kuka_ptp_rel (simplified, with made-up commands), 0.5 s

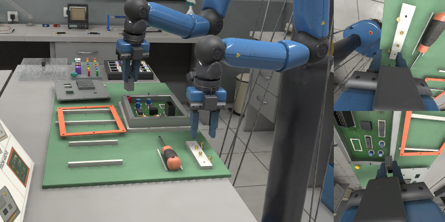R joints -28 13 94 -10 -109 -80, 472 -49 988, 5 -16 -99, 97 25 1, 21. L joints 11 -19 116 0 -97 79, 313 263 919, 0 0 -100, 100 1 0, 41. Torso joints 832. Base. Camera 637 1238 1342, -21 -92 -34, -98 20 5

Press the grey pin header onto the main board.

R: PTP_REL {A1 -9.83, A2 -10.13, A3 10.77, A4 1.56, A5 -4.24, A6 22.89}
R: GRIP(0.3)
L: PTP_REL {A1 -0.04, A2 0.13, A3 -0.14, A4 -0.01, A5 -0.04, A6 0.04}
